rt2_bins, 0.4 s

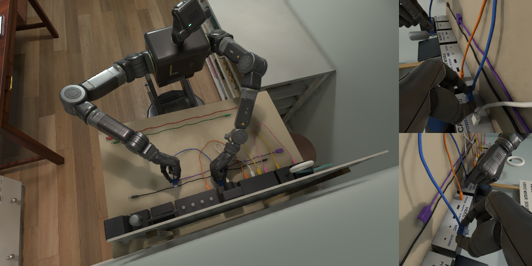R 642 -263 86, 77 -12 -63, 17 99 1, 6, tips 15 33 124, 16 63 125, 7 45 62, -10 43 56, -22 42 51. L 721 -71 36, 75 -15 -64, 18 98 -3, 5, tips 17 -33 124, 15 -62 126, 7 -45 62, -10 -43 56, -22 -42 51. Base. Camera 858 -300 997, -37 23 -90, 42 90 6

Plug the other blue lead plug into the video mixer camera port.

0 128 128 128 128 128 128 255 128 128 128 128 128 128 128 128 128 128 128 128 128 128 128 128 127 129 131 134 138 255 128 128 128 128 128 128 128 128 128 128 128 128 128 128 128 128 128 128
